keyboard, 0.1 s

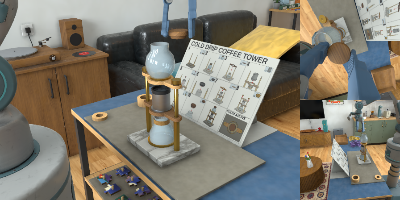R 99 168 858, 3 100 0, 100 -3 -8, 54. Base. Camera 542, -2 39 92, 100 4 0

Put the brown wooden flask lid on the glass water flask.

> a13 f1 w3 x6
